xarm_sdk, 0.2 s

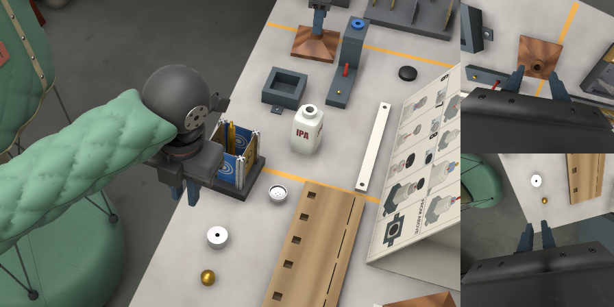R 643 -276 1042, 0 0 -100, 99 -11 0, 17. L 717 373 877, 0 -1 -100, -5 100 -1, 50. Camera 886 -810 1873, -19 59 -78, 95 31 0
right.set_servo_cartesian([642.6, -276.2, 1041.7, 179.7, 0.2, 83.5])
right.set_gripper_position(131)
left.set_servo_cartesian([716.6, 373.0, 877.1, -179.7, 0.2, -177.1])
left.set_gripper_position(389)

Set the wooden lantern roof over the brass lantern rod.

right.set_servo_cartesian([642.8, -276.0, 1041.6, 179.7, 0.2, 83.5])
left.set_servo_cartesian([715.6, 372.8, 869.5, -179.7, 0.2, -177.0])
